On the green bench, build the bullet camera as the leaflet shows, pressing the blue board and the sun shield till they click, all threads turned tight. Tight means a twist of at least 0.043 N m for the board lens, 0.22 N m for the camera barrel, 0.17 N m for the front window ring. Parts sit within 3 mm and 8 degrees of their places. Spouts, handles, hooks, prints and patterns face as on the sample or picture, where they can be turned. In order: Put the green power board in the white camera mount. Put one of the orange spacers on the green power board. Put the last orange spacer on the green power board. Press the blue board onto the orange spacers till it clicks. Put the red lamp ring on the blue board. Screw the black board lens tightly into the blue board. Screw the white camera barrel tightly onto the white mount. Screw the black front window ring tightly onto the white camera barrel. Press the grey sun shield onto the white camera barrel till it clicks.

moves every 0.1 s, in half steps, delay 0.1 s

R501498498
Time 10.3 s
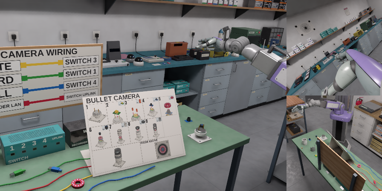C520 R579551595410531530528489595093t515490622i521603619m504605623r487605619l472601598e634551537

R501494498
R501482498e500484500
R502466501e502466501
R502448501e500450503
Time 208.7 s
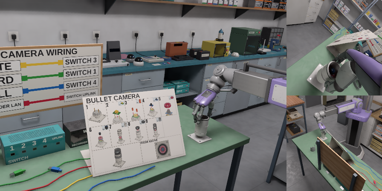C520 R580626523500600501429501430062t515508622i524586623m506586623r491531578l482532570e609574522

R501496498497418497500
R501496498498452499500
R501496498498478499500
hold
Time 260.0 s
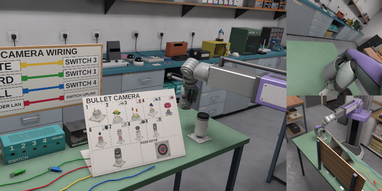C520 R562613537499600501536500593054t516510623i521579623m504579623r487573620l472574608e574564493

R579486441498566499500
R574498450498560499500
R562508458497548497500
R543516474497534497500
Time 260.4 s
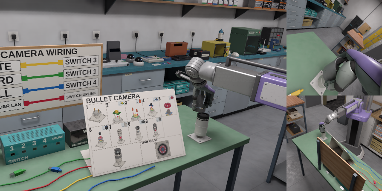C520 R575611527499600501567500574054t515510623i521579623m504579623r487573620l472574608e578562487

R526516485498520499500
R511512493
hold
hold
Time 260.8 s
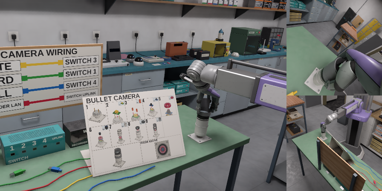C520 R580614523500600501578500562054t515510623i521579623m504579623r487573620l472574608e580564486

R502498501
hold
hold
hold
R503500500499506507500
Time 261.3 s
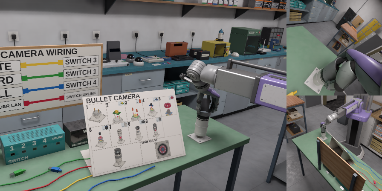C520 R580614524500600500578500562054t515510623i521579623m504579623r487573620l472574608e580564486

R503500500501512514500
R504502498507512516500
R505502497511506515500
R504502495511500509500
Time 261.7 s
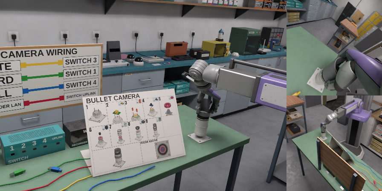C520 R580615524492600503582505557054t515510623i521579623m504579623r487573620l472574608e582564487

R503502497
R500502500
R500502503
R499502504
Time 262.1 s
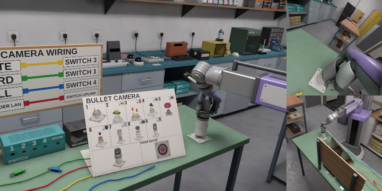C520 R580615523489599507581505558054t515510623i521579623m503579623r487573620l472574608e584564484

R499502504498500499500
R499504504495500496500
R499506504493500496500t498520496m502485497r500497499
R499508502490500494500
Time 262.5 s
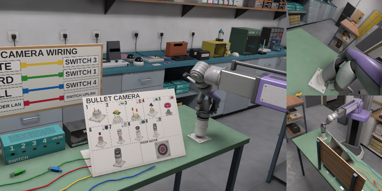C520 R580615524491599505582504558054t515510623i521579623m503579623r487573620l472574608e583565485

R499510502488500492500
R499512502488500492500
R500512503490500494500
R500512503493500496500
